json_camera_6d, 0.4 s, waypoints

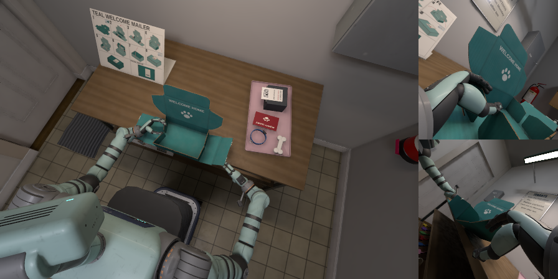R 86 149 956, -49 -31 82, -43 -73 -53, 50, tips 13 8 105, 18 70 105, 3 71 105. L -239 -53 991, 93 35 -7, -35 93 -12, 31, tips 17 -20 104, 18 -64 105, 7 -64 105. Base. Camera 1797, 1 -32 -95
{"right": {"position": [0.086, 0.149, 0.956], "rotation": [-0.755, 0.617, -0.223, -0.435, -0.725, -0.534], "gripper": 0.050, "thumb": [0.013, 0.008, 0.105], "index": [0.018, 0.070, 0.105], "middle": [0.003, 0.071, 0.105]}, "left": {"position": [-0.239, -0.053, 0.991], "rotation": [-0.027, -0.135, -0.991, -0.354, 0.928, -0.117], "gripper": 0.031, "thumb": [0.017, -0.020, 0.104], "index": [0.018, -0.064, 0.105], "middle": [0.007, -0.064, 0.105]}, "base": [0.000, 0.000, 0.000]}

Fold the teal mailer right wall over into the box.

{"right": {"position": [0.077, 0.137, 0.947], "rotation": [-0.707, 0.664, -0.242, -0.472, -0.698, -0.538], "gripper": 0.051, "thumb": [0.013, 0.007, 0.105], "index": [0.018, 0.069, 0.105], "middle": [0.003, 0.072, 0.105]}, "left": {"position": [-0.240, -0.053, 0.999], "rotation": [-0.020, -0.153, -0.988, -0.355, 0.925, -0.136], "gripper": 0.038, "thumb": [0.013, -0.015, 0.104], "index": [0.018, -0.064, 0.105], "middle": [0.003, -0.065, 0.105]}, "base": [0.000, 0.000, 0.000]}
